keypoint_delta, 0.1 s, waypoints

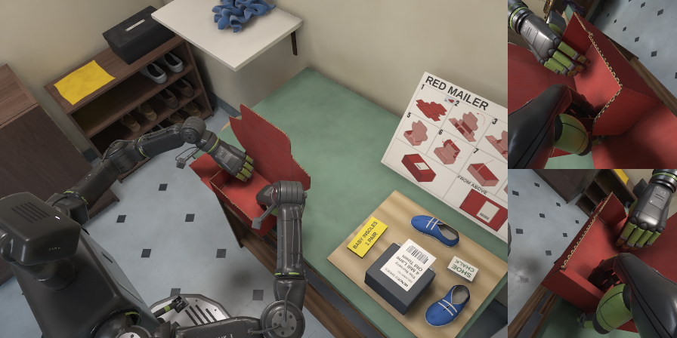R -110 1005 584, 11 99 0, -66 7 75, 51, tips 15 13 124, 21 77 125, 4 81 125, -13 81 121, -27 83 110. L -212 1003 740, 24 94 23, -70 0 72, 14, tips 18 -34 123, 19 -66 125, 4 -61 125, -12 -61 121, -27 -63 109. Base. Camera 1025, -14 79 60, 99 17 0

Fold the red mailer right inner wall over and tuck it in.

R499514501508496490499501500t500500500i500514500m500500500r500500500l500500500 L497456498495499506504500496t498504500i503499500m500497501r500496500l500496501 B500500501
